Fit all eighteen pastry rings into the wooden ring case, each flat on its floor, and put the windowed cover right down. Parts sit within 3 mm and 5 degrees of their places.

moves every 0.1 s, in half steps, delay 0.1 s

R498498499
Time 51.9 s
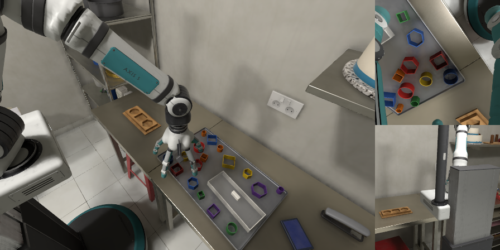C544 R494636351500600500434500575158t500410647i585472647m553573647r447573647l415472647e416508336

R498504499
R498518499e500518500
R497534498e498536499
R497544498e498544499
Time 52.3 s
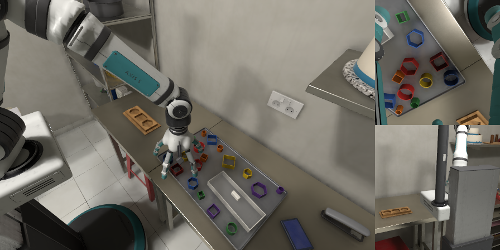C544 R493640351500600500434500575158t500410647i585472647m553573647r447573647l415472647e417512336

R498540499e500542500
R498532499e497538500
R498518499e496524499
hold
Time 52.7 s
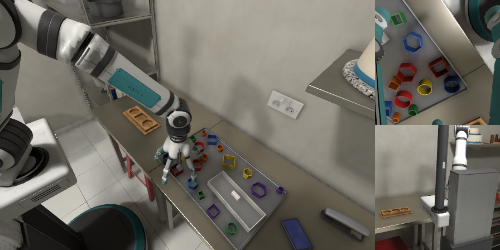C544 R493648351500600500434500575158t500410647i585472647m553573647r447573647l415472647e416520336

R498498499
hold
hold
R502512497500504500500t500501500i499500500l501500500
